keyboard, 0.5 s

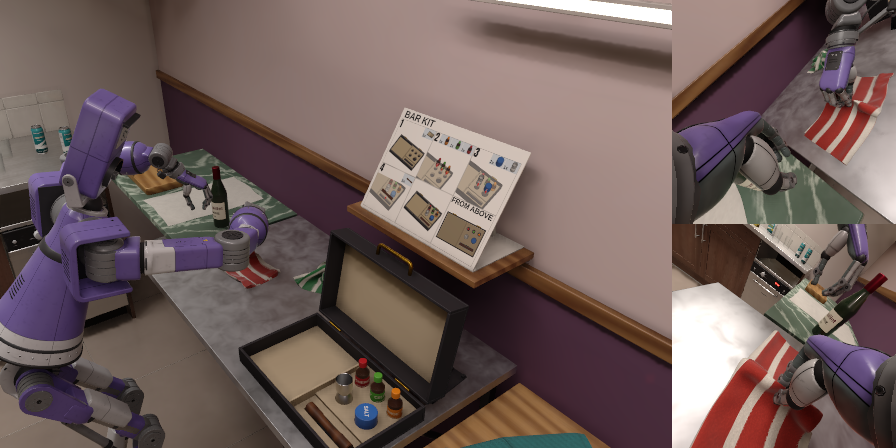R -339 1035 1662, 1 100 0, -60 1 80, 0, tips 14 34 126, 21 48 125, 3 49 126, -12 47 122. L -494 927 1817, 0 100 0, -98 0 -20, 25, tips 15 -27 124, 21 -66 125, 4 -67 125, -12 -67 122. Base. Camera 1077, 0 48 88, 100 0 0

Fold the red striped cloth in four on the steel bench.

R> r13 s1 L> x1
